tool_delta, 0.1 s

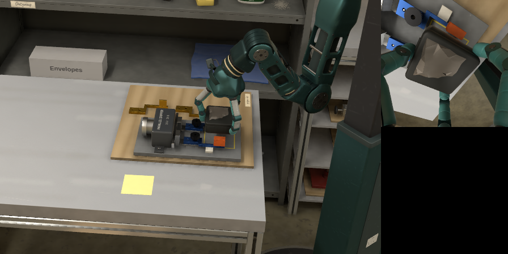R 119 931 1421, 0 100 8, 100 0 -7, 90, tips 0 -53 153, 47 27 152, -46 26 152. Base. Camera 1925, 2 56 83, 100 -3 0

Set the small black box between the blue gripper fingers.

R499501502500500500485t500508500i485495499m515494498 B500500500
